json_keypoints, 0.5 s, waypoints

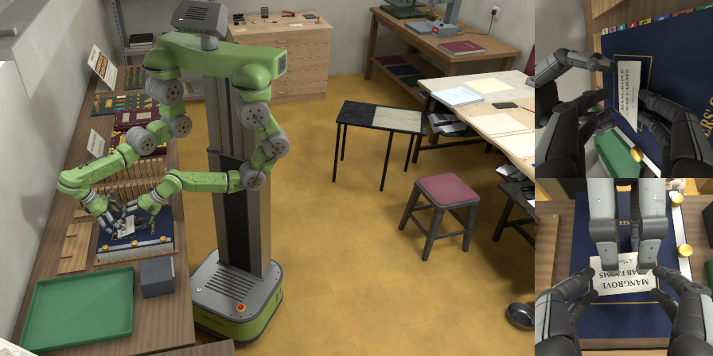R 428 -231 76, -32 39 -86, 77 64 0, 80, tips 18 -48 147, 18 48 146, -18 48 147, -18 -48 146. L 405 -195 75, 50 -58 -64, -42 48 -77, 37, tips 18 27 147, 18 -27 146, -18 -27 147, -18 27 147. Base. Camera 1285 895 1208, -72 -38 -58, -46 89 -1
{"right": {"points": [467.2, -278.0, 179.9, 389.7, -263.3, 76.6, 466.8, -199.3, 76.4], "thumb": [18.4, -48.1, 147.0], "index": [18.4, 48.1, 146.4], "middle": [-18.4, 48.2, 147.0], "ring": [-18.4, -47.8, 146.2]}, "left": {"points": [344.3, -125.5, 152.8, 392.4, -180.9, 53.6, 416.7, -208.7, 97.4], "thumb": [18.4, 26.8, 146.5], "index": [18.4, -26.5, 146.5], "middle": [-18.4, -27.0, 146.8], "ring": [-18.4, 27.2, 146.6]}, "base": [0.0, 0.0, 0.000]}

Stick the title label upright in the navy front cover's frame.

{"right": {"points": [465.1, -275.2, 182.3, 387.3, -260.5, 79.1, 464.6, -196.4, 78.8], "thumb": [18.4, -47.7, 146.8], "index": [18.4, 47.6, 146.4], "middle": [-18.4, 48.5, 147.0], "ring": [-18.4, -47.9, 146.2]}, "left": {"points": [350.6, -126.7, 153.5, 396.4, -183.7, 54.2, 419.7, -212.4, 98.0], "thumb": [18.4, 26.7, 146.4], "index": [18.4, -26.8, 146.2], "middle": [-18.4, -27.9, 146.8], "ring": [-18.4, 27.6, 146.7]}}
